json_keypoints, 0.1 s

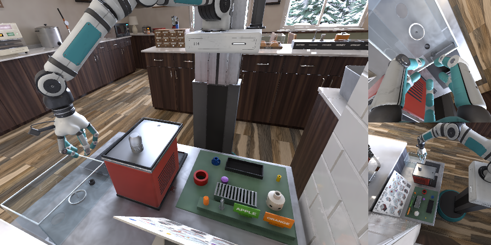R 655 -344 175, -1 1 -100, -100 -1 1, 45, tips 0 -30 147, 28 -10 147, 18 25 147, -18 25 147, -29 -10 146. Base. Camera 976 197 576, -79 -32 -53, -35 93 -4
{"arm": {"points": [656.4, -344.9, 294.9, 687.8, -343.8, 174.7, 623.0, -344.1, 175.2], "thumb": [0.0, -30.5, 146.6], "index": [28.5, -9.6, 146.8], "middle": [17.7, 24.6, 146.8], "ring": [-17.7, 24.6, 146.8], "little": [-28.8, -9.5, 146.4]}, "base": [0.0, 0.0, 0.000]}

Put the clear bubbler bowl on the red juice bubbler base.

{"arm": {"points": [659.2, -349.7, 283.6, 691.4, -350.2, 163.6, 627.1, -348.8, 163.6], "thumb": [0.0, -30.6, 146.6], "index": [28.8, -9.8, 146.9], "middle": [18.1, 24.2, 147.0], "ring": [-18.1, 24.2, 147.0], "little": [-28.7, -9.8, 146.9]}, "base": [0.0, -0.2, 0.000]}
